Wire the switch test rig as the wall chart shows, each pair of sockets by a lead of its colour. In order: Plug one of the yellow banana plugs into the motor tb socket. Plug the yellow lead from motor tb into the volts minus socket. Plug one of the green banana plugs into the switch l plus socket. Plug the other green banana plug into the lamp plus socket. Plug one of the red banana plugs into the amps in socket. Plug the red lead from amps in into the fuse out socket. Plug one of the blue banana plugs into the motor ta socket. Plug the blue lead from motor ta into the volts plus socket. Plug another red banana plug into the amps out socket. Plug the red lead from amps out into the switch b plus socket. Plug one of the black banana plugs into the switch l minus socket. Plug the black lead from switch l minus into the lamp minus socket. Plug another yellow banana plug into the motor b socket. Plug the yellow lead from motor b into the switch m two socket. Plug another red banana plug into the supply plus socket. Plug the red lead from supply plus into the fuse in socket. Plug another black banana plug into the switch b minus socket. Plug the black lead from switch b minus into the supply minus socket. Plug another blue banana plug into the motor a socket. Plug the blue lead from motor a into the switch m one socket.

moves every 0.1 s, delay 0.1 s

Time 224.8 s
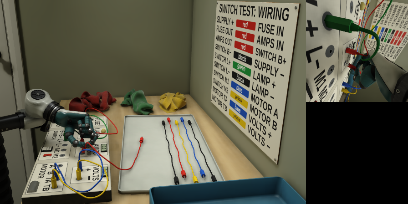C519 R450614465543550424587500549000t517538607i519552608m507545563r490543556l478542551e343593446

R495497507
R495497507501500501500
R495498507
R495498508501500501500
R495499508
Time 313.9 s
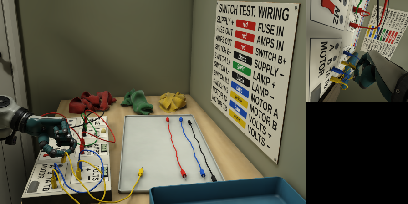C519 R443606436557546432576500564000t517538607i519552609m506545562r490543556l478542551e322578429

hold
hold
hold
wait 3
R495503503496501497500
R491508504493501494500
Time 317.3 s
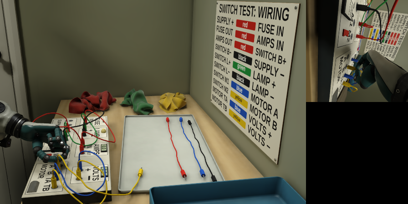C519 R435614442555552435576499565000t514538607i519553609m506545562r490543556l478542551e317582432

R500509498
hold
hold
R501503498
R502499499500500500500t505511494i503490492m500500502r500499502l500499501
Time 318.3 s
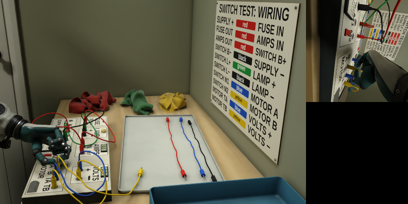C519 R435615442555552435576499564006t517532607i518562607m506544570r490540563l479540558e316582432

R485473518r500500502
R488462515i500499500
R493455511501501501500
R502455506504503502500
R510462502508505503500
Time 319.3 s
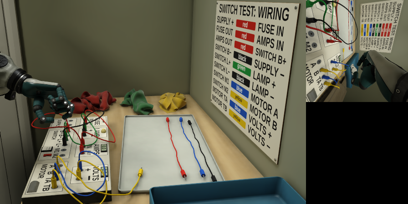C519 R438586448543568441584493553011t517529607i518565608m506543574r490540566l478539559e330570423

R523481496514509505500
R517485498511507504500
R511489499507504502500
R504494500503502501500
hold
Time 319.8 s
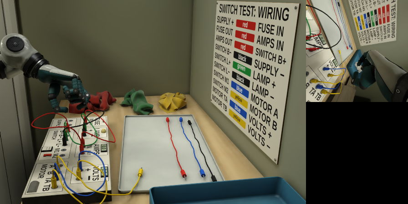C519 R447579446530583453591490539011t517529607i518565608m506543574r490540566l478539559e343569428

R499498501
hold
hold
B503500500
B511499500
B523497499
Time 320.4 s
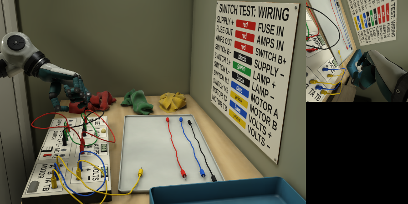C519 R448579446529583453592489539011t517529607i518565608m506543574r490540566l478539559e344569429

R504501502500500500500 B533496499
B538495499
B539495499
B535496499
B527497500
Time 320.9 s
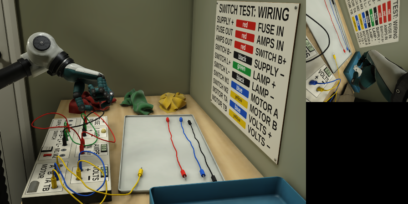C519 R465579450529583453592489538011t517529607i518565608m506543574r490540566l478539559e360569433

B516498500
hold
hold
R497497500
hold
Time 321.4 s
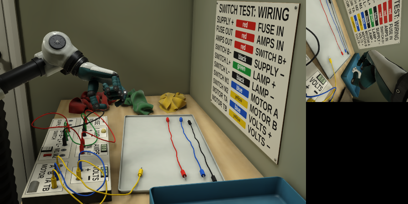C519 R471579451530583453592489538011t517529607i518565608m506543574r490540566l478539559e367568433

hold
hold
hold
hold
hold
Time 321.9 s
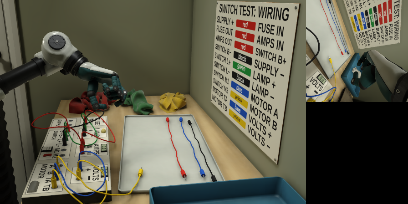C519 R472579451529583453592489538011t517529607i518565608m506543574r490540566l478539559e367569434

R503501500503502501500
R509504499506504502500
R516509497510506503500
R520512496513508504500
R522513495515509505500
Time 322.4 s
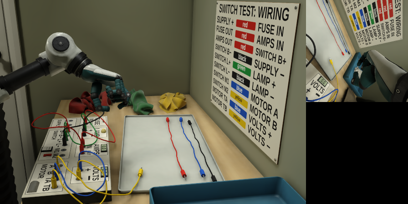C519 R475581451525587458594489533011t517529607i518565608m506543574r490540566l478539559e370570438

R523513495516510505500
R522514495516510505500
R520517496515509504500
R517522497514509504500
R512529498513509504500
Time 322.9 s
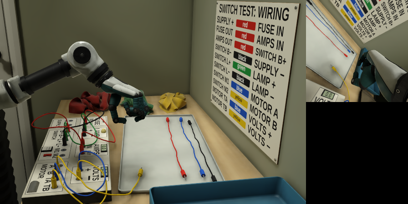C519 R486590449511598481599491514011t517529607i518565608m506543574r490540566l478539559e381570448

R507537499512509503500
R503544499511509503500
R500547499511508503500
R499544500509507503500
R498534500507506502500
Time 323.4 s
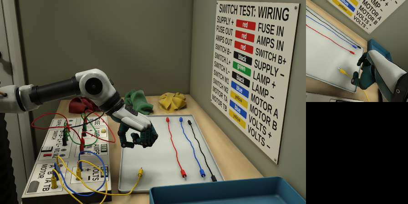C519 R490610449503600501600497498011t517529607i518565608m506543574r490540566l478539559e385572454

R498521501504504501500
R498508500502502500500
R499501501
hold
hold
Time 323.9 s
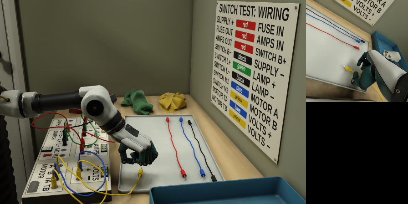C519 R490621449501600509600500492011t517529607i518565608m506543574r490540566l478539559e385573457

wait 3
R497498501
hold
hold
R499497500
hold
hold
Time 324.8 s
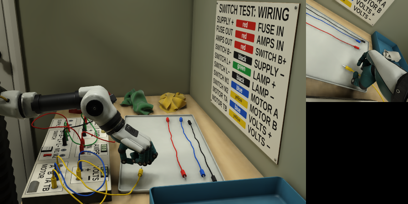C519 R489621449501600509600500492011t517529607i518565608m506543574r490540566l478539559e385573457

R499505501
R500512501
R501517501
R501516501500499500500
R499514501
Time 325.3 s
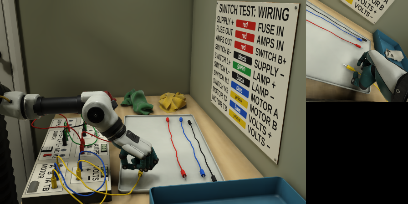C519 R490627449501600509600500492011t517529607i518565608m506543574r490540566l478539559e386573459

R499510501
R498507500
R498504500
hold
hold
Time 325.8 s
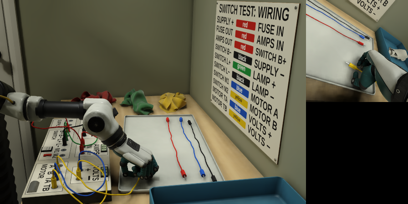C519 R490632449500600509600500493011t517529607i518565608m506543574r490540566l478539559e387573461

hold
Rt500505500i500495500
hold
Ri501495500
Ri501495500
Rt500501500i501495500
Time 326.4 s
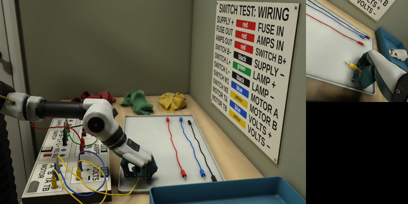C519 R490632449501600509600500493003t517533607i518560608m506543574r490540566l478539559e387573461

Rt500502500i500495500
Rt500503499i500495499
R499498501t500503499i500495499
Rt500504500
Rt500501499i500498499r500500499
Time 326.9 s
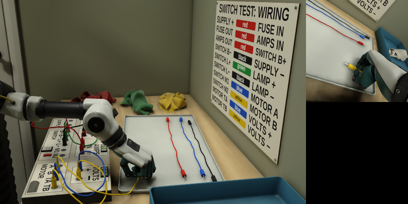C519 R490632449501600509600500493000t517536607i519553608m506543574r490540566l478539559e387573461

Rt501507496i501493496m500500498r500500497l501501498
Rt502511493i503489493m500500497
Rt501510495i502490494m500500497r500500497l501500497
R498495501t501509495i502491495m500500497r500500497l500500498
R498492501t501510495m500500497r500500497l500500498
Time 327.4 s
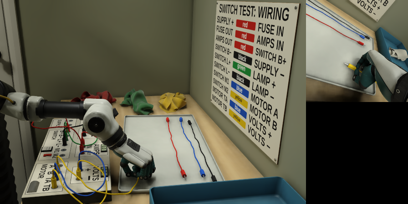C519 R490632449501600509600500493000t517537606i519552607m506543571r490540563l479539557e387573461

R499490500t501511494i502490494m500500497r500500497l500500498
R499488500m500500497r500500497l500501498
R498483500t502512493i503489493m500500497l500501498
R498478501
R498479501m500501497r500501498l500501498
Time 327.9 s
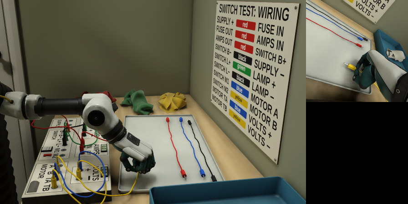C519 R490626449501600509600500493000t517537606i519552608m507543566r490540559l479540553e387573460

R499483501
R499490500
Rm500501499r499501499l500501499
hold
hold
R497492502498498499500r500502499
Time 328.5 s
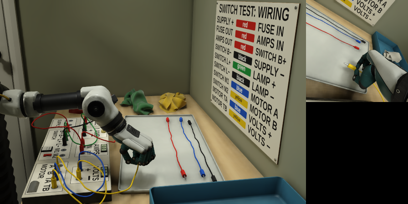C519 R490621449501600509600500493000t517537606i519551608m507545563r490541556l478542551e386572458

R495485504495496498500
R491476506491493496500
R489469507489491495500
R488466507488489495500
R489465508488488495500
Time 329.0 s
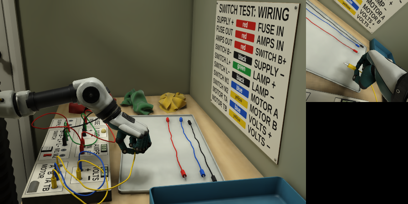C519 R487612450506600496600494503000t517537606i519551608m507545563r490543556l478542551e381574454

R489466508487488495500
R489466508488489495500
R488465508488489495500
R488465508488489495500
R489468508488489495500
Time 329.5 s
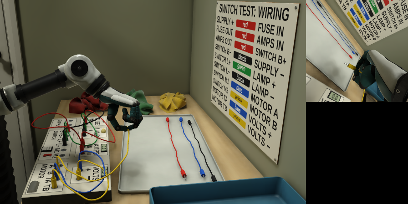C519 R482594454519595475596488527000t518537606i519551608m507545563r490543556l478542551e375574446

R490471507489490495500
R492478505492493497500
R495484503495495498500
hold
hold
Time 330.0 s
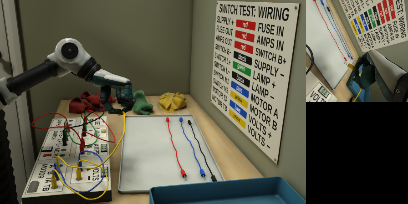C519 R480584455527590467591487539000t518537606i519551608m507545563r490543556l478542551e373572442

R499498501
hold
hold
B496501500
B484503500
B469506501
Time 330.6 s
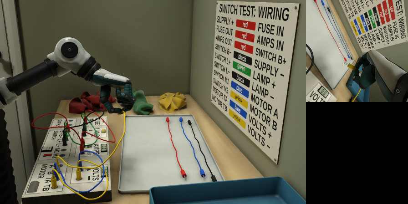C519 R479584455527590467591487539000t518537606i519551608m507545563r490543556l478542551e373572441

B457508501
B453509501
B458508501
B471505500
B487502500
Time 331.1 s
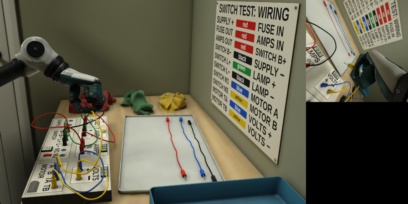C519 R457583452528590467591486540000t518537606i519551608m507545563r490543556l478542551e352571437

hold
hold
hold
hold
hold
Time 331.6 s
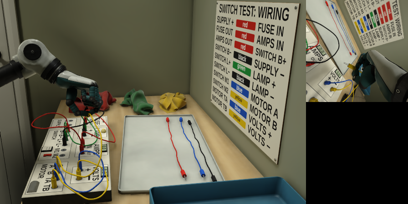C519 R457585452527590467591487540000t518537606i519551608m507545563r490543556l478542551e349572438

hold
hold
hold
hold
hold
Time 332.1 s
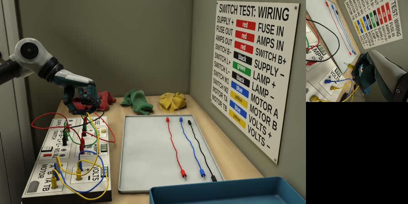C519 R455584452528590467591487540000t518537606i519551608m507545563r490543556l478542551e349572437

hold
R496500502497498499500
R494502504494495497500
R491506507490491496500
R489507508488488495500
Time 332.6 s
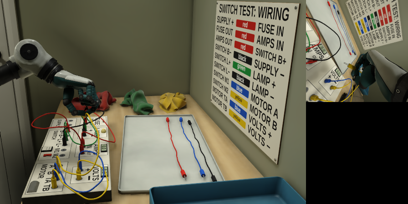C519 R455585452530588464589487543000t518537606i519551608m507545563r490543556l478542551e348573437

R487509509486487494500
R487509509486487493500
R487509509486487493500
R487509509486487494500
R487510509486487494500
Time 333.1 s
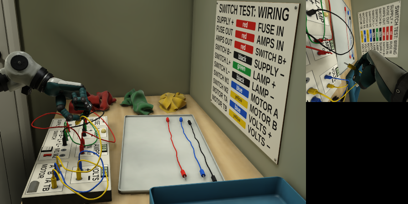C519 R450589455547575454577491563000t518537606i519551608m507545563r490543556l478542551e338576434

R488512509487488495500
R488517508489491496500
R488523507492493497500
R488530506496496498500
R490532505498498499500
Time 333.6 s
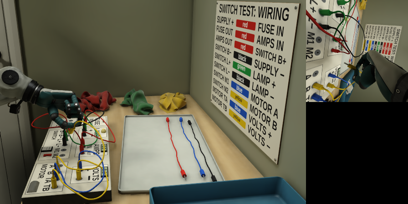C519 R444597459562560450563499577000t518537606i519551608m507545563r490543556l478542551e328581435

R492526504
R494517503
R497507502
R499502501
hold
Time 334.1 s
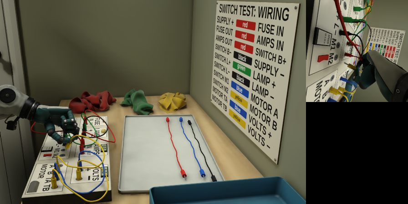C519 R441608460563559450562500578000t518537606i519551608m507545563r490543556l478542551e322586440

hold
hold
hold
hold
R500498501
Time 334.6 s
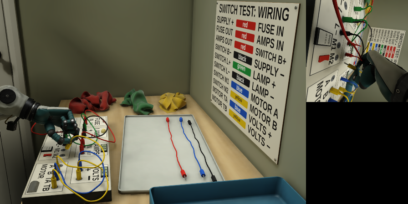C519 R441608460563559450562500578000t518537606i519551608m507545563r490543556l478542551e322586440

hold
R500499501
R500499501
hold
hold
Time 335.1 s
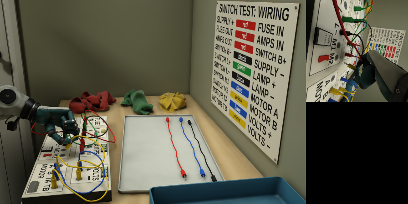C519 R441609460563559450562500578000t518537606i519551608m507545563r490543556l478542551e322586441

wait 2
R496503504501500500500
R492508507501500501500
R491510507501500502500
R494509505
R496507503501500501500
R498506502
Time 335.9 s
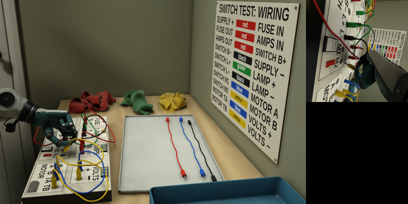C519 R439612463562561451562500578000t518537606i519551608m507545563r490543556l478542551e320588443

R499504501
R500503501
R499502501
R498500502
R496498503499500499500
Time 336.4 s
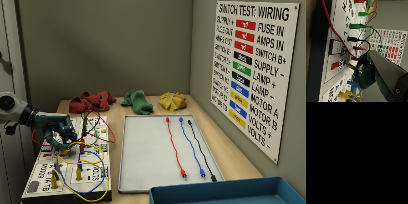C519 R438615463562561451562500578000t517537606i519551608m507545563r490543556l478542551e319589444

R495496504498500498500
R494496505498500498500
R493496506498500498500
R492496506498500498500
R492497505498500497500
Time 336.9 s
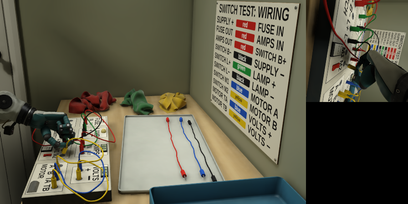C519 R436613464564559450562500578000t517537606i519552608m507545563r490543556l478542551e317590445

R492498505498500497500
R492499506498501498500
R493500506498501498500
R493500505498500498500
R495500504
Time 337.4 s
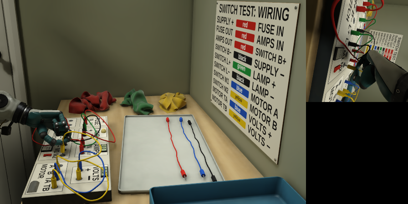C519 R433612466566553447563500578000t517537606i519552609m507545563r490543556l478542551e312592448

hold
hold
hold
R499503500t502516491i503485489
R498506500
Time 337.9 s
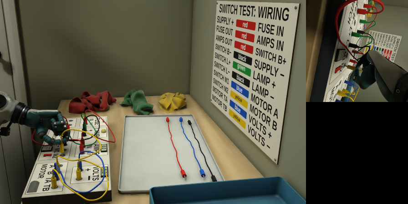C519 R432612467567553447562500578000t517537606i519552609m507545563r490543556l478542551e311592448

R498508499t503516490
R498509499t503517490i504484488
R498509499
R498510499
R498511498
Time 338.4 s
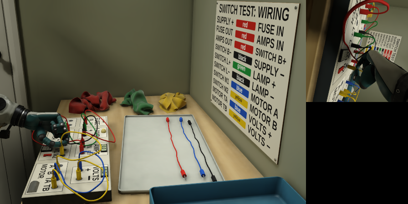C519 R432614467567552447562499579000t517537606i519552609m507545563r490543556l478542551e311592448

R499512498
hold
hold
R499508499
hold
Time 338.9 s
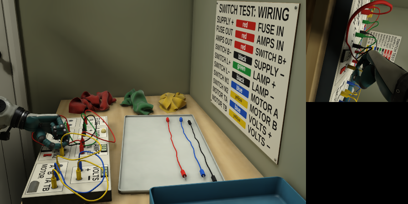C519 R432615466568552448562499579000t517537606i519553609m507545563r490543556l478542551e310592448

hold
hold
R500503500500501501500t502514492i503486490m500500501r500500501l500499501
R501498500500500500500t501505498i501496495m500500502r500500503l501498503
R500497500t501495499i499508498m500499506r500498507l501498506
R499496502t501491501i499512499m500499506r500497508l501498507
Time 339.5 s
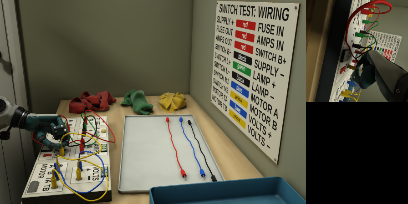C519 R432615466567552448562499579000t517538606i519554608m507545564r490543558l478541553e311592448

R493491507t500490502i498512500r500498506
R486486512t500494501i499509501m500500502r500499503
R482477515t499499499i499506500m500500505r500500502l500500501
R482469515t500501499i500501500
R487460512501501500500i500498500
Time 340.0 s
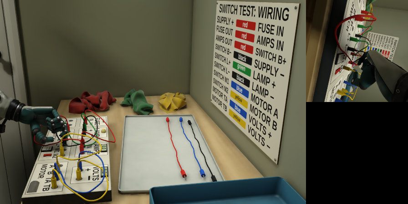C519 R426609470568552448562499579013t517528606i517568608m507544572r490540566l479539559e307593449

R493455509502502500500i500497500
R502459505505505501500
R510469502508509502500
R517478501511513503500i500499500
R520483500513514503500
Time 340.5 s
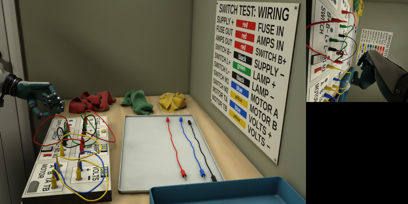C519 R426591473562558447568493573011t518529606i517566608m507544574r490540566l478539559e313593450

R521486500513514503500
R521487499513515502500
R521486499513515502500
R521486499513515503500
R521486499514515503500
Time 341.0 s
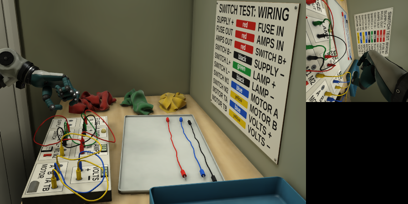C519 R436585472545573448585483550010t518529606i517565608m507544574r490540566l478539559e330594460

R520486500514514503500
R519486499513514502500
R518487499512513502500
R514490500509510502500
R508492500506507501500
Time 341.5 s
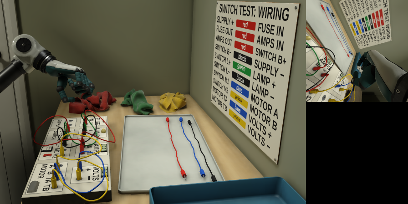C519 R446580472530586458595479524010t518529606i517565608m507544574r490540566l478539559e346589467

R503495500
hold
hold
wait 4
R498499501
hold
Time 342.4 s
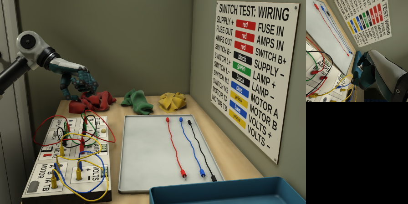C519 R448579472528587459596479519010t518529606i517565608m507544574r490540566l478539559e350588468

hold
hold
B502499504
B509496515
B518493531
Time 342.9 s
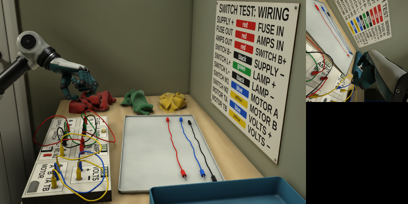C519 R448579473528587460596478520010t518529606i517565608m507544574r490540566l478539559e350588469

B527490547
B534487558
B539485566
B540485568
B539486568
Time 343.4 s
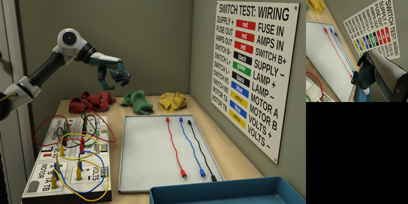C519 R474580507535587466590479539010t518529606i517565608m507544574r490540566l478539559e375588481

B535487562
B529489551
B522492538
B513495522
hold
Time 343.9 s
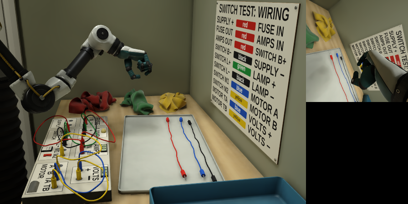C519 R492580545541587473581479555010t518529606i517565608m507544574r490540566l478539559e402588503

hold
hold
hold
hold
hold
